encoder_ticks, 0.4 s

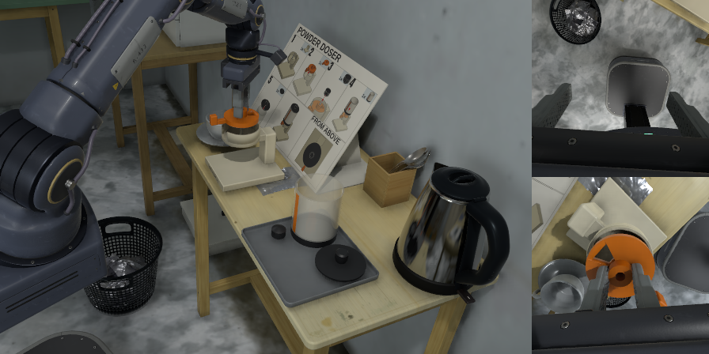R joints -23 61 -11 61 -11 65 86, 597 -46 177, 0 -1 -100, -90 -44 0, 26. L joints -21 15 -4 100 -19 72 24, 414 165 338, 0 0 -100, 0 -100 0, 110. Torso joints 539. Base. Camera -142 -834 742, 60 56 -57, 71 -70 5
1787,2742,1920,2741,1925,2787,3026,26,1811,2215,2003,3188,1831,2869,2321,110,539,0,0,2048

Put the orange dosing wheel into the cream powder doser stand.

1796,2768,1918,2751,1926,2748,3027,0,1811,2215,2003,3188,1831,2869,2321,110,539,0,0,2048
